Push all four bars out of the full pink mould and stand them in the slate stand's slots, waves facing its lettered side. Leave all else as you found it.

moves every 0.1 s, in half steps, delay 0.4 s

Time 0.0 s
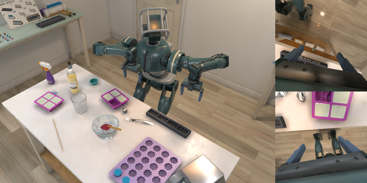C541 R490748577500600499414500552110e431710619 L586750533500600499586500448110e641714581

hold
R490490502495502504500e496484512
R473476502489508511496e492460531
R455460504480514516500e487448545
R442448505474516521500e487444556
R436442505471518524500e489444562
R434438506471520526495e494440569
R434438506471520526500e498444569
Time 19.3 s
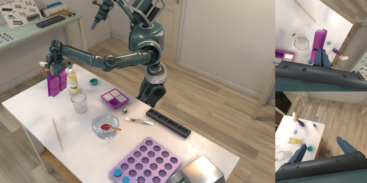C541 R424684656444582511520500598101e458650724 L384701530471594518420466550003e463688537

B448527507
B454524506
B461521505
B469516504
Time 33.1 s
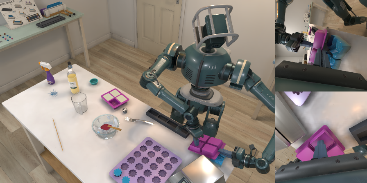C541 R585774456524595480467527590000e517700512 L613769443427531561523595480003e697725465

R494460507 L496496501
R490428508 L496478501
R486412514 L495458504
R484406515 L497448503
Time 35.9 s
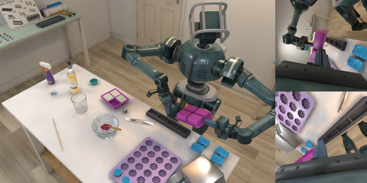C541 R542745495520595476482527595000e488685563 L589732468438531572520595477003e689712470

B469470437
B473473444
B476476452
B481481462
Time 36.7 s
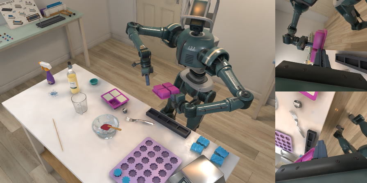C541 R517745560510595470517528595000e491685645 L551732519468531590511595471003e644712485

B517491487
B526485477
B535480468
B542476462
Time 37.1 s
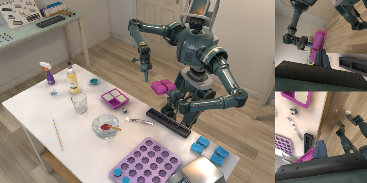C541 R515745568509595470521527594000e494685657 L548732525472531591509595471003e637712488

B548472457
B552469453
B556467449
B559466447
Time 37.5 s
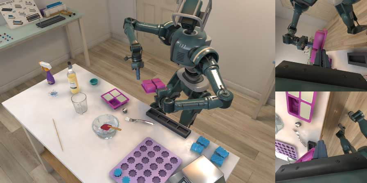C541 R497745575506595470528527592000e484685663 L527732530478531593507595470003e618712486

B559465446
B558466447
B555468450
B552470454
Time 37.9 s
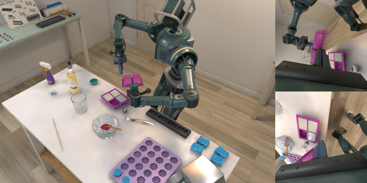C541 R461745595502595469543527586000e461685687 L483732546494531595502595469003e561712489

B547473458
B540477463
B532482471
B524487479
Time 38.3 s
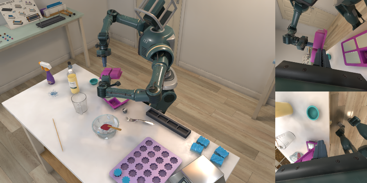C541 R434745616498595469554527579000e449685704 L449732564507531595498595469003e524712496

B515492486
B506496494
hold
hold
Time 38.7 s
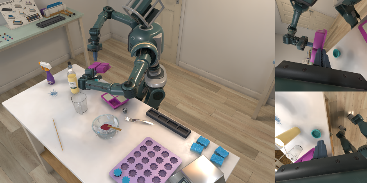C541 R416745635494595469562527573000e438685722 L425732582517531594495595470003e490712507

hold
hold
hold
hold
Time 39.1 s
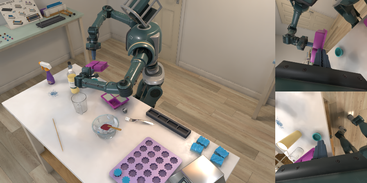C541 R414745638494595470563527572000e436685726 L422732585518531593494595470003e483712510

hold
L495472498495500510500
L490440495491502523500
L485414493489502532500
L482404492488502537500
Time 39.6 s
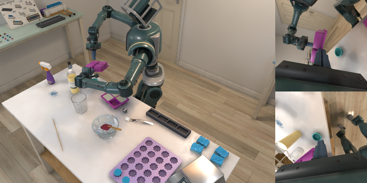C541 R413745638494595470563527572000e437685726 L422732584518531593494595470003e483712510

L480398493487502539500
L477398491487504539500
L469404486487504544500
Re500500500 L457416482487506550500e464470513
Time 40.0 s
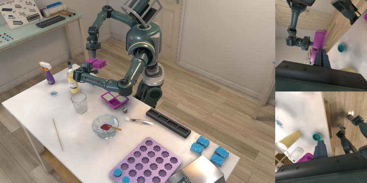C541 R413745638494595470563527572000e436685726 L420722584514539591481591464003e483709510

L441430473486510559500
L425444466486514565500
L415458462483516568500
L409468458482516571500
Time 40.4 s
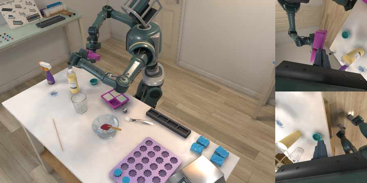C541 R413745638494595470563527572000e436685726 L415700581502551586454577456003e478705511

L409480458478518571500
L406490456475518569500e464484524
L406504456472518568500
L408516456468518568500
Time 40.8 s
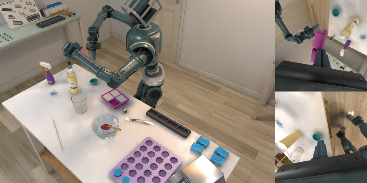C541 R413745638494595470563527572000e436685726 L398687573482558579418536455003e466699517

L408532456465520565500
L410544455461520562500
L418558458462516557500
L429570465464514552500
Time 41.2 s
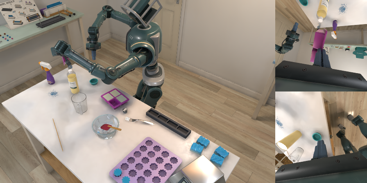C541 R413745638494595470563527572000e436685726 L381684565465559573407490464003e461697521

L446584471467512543500e508536493
L462594480472510534500
L478602487476508526500
L486606490480506520500
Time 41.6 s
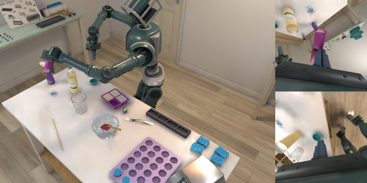C541 R413745638494595470563527572000e436685726 L360694555446558561422438489003e455702525

L488610492481506518500
L490608491481506518500
L489606493479506519500e518540495
L489602493481506518500
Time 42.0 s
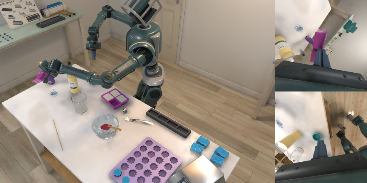C541 R413745638494595470563527572000e436685726 L353712551437556555437422507003e458708523

L494588496486504514500
L497574497493502509500
L499560498
L500552500498500501500
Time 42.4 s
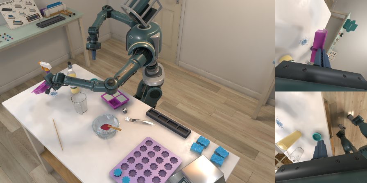C541 R413745638494595470563527572000e436685726 L350738550431554549450416523003e462721522

L500532500
hold
hold
hold
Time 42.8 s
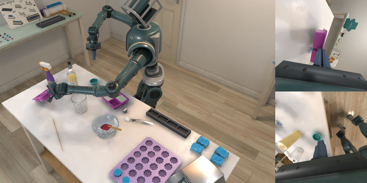C541 R413745638494595470563527572000e436685726 L349753549429553547456415528003e463727524

L500500500499500498510
L500502500499500496524
L502506499495500491500
L506510498493500488531
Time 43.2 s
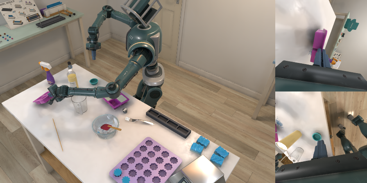C541 R413745638494595470563527572000e436685726 L349756549429553547456415529003e463728524

L507518495489500483500
L509526495486500480528
L507534495484502476500
L506542498484500476525
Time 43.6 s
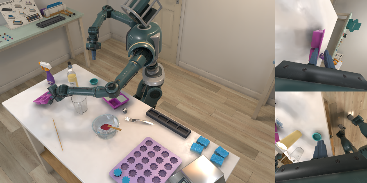C541 R413745638494595470563527572000e436685726 L349756549431557545452418531025e463727524

L502544499484500476500
L498546501485500478500
L498548501487500482500e468492529
L506546498487500483500
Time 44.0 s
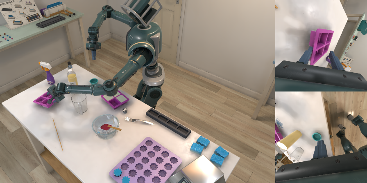C541 R413745638494595470563527572000e436685726 L351762548441571539441430539061e459724526

L519522488
L530494482499500496500
L532464477
L527440481
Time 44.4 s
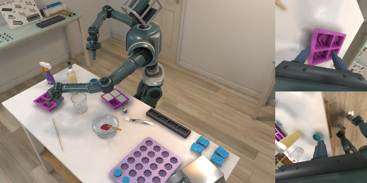C541 R413745638494595470563527572000e436685726 L351773548453583531431444546073e452723532

L522422485
L515414490
L506410493
L501412497
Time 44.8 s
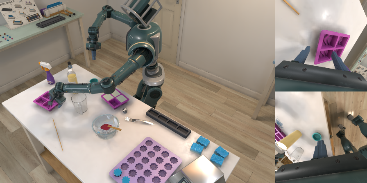C541 R413745638494595470563527573000e436685726 L356770544456585529429447546073e455722528

L500424500
L498442501
L498468501
hold
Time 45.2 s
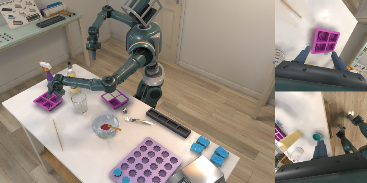C541 R413745638494595470563527572000e436685726 L359749542456585529429447547073e458714524

hold
hold
B497502504
B488507514
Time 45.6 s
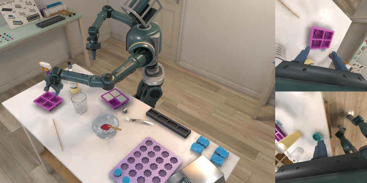C541 R413745638494595470563527572000e436685726 L359741542456585529429447546073e457711524

B476514528
B465521542
B455526553
B449529560
L503498501 B446529563
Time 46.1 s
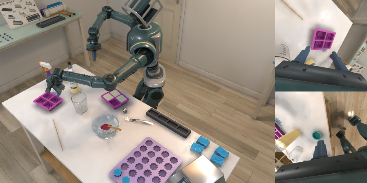C541 R418745631495595469560527575000e438685720 L368741533455585527427447544073e467711519

B447529562
B451527558
B460523549
B469517538
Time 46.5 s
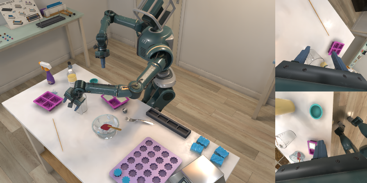C541 R443745602500595469547527584000e447685694 L410741497451585519421447530073e510711501

B481511524
B493505510
B500503506
B501506512
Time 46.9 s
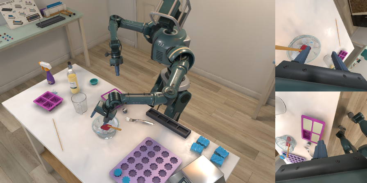C541 R466745583504595470534527590000e456685676 L449741474448585512418447519073e543711492

B500512522
B499517532
B499521540
B498525547
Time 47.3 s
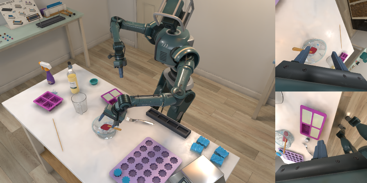C541 R471745579506595469531527591000e459685670 L457741470448585510417447516073e555711490

B498529554
B498532560
B497534565
B497536568
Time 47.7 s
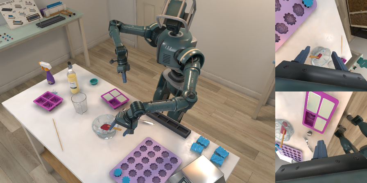C541 R481745559510595470520527594000e458685648 L481741449447585504415447506073e575711481

B497537570
B497538572
B497537572
B497537571
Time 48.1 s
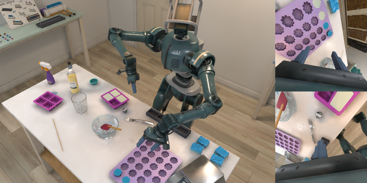C541 R498745535514595473504527596000e460685623 L516741426447585495416447492073e599711474

B497536569
B497534566
B498532562
B498529556
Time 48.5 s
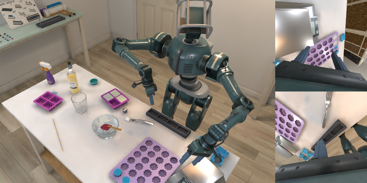C541 R527745508520595476483527595000e471685586 L567741405449585484419447474073e638711470

B499526550
B499522542
B499519535
B499514526
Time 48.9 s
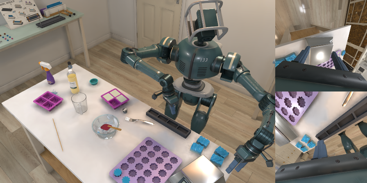C541 R556745489524595480466527590000e487685554 L616741397453585475426447459073e673711474

B500509518
B500504508
hold
hold
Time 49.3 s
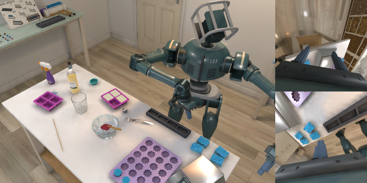C541 R577745480526595483455527585000e501685535 L647741396457585469431447450073e697711480

hold
hold
R492498497507510502510 L481508518500510496500
R483494494516522503500 L457518540500520489503
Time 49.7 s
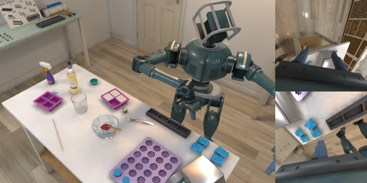C541 R580745479526595484453527584000e505685531 L652741396458585468432447449073e702711482

R473490491522532502500 L440526555501528485500
R470488488527538503506 L432530562502532482500
R470488488527540503500 L427530566504534481500
R470488488527540505506 L427530568504536481500
